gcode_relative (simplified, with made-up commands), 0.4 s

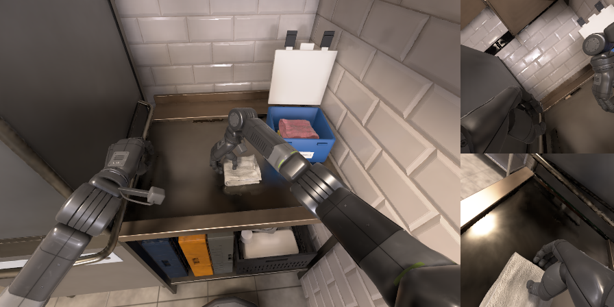R 558 -43 892, -2 -26 -97, 4 97 -26, 38, tips 15 21 124, 21 73 126, 4 73 125, -13 74 122, -28 76 109. L 463 180 1077, 61 -5 -79, -79 6 -61, 18, tips 15 -30 124, 21 -64 125, 4 -63 125, -13 -64 122, -27 -66 109. Base. Head -6 46. Camera 73 -6 1476, 69 -7 -72, -10 -100 0

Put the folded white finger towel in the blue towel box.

T1 G91 G1 X-0.3 Y0.7 Z-8.6 A0.0 B0.0 C0.0 S37.8
T2 G91 G1 X0.0 Y0.0 Z0.0 A0.0 B0.0 C0.0 S18.5
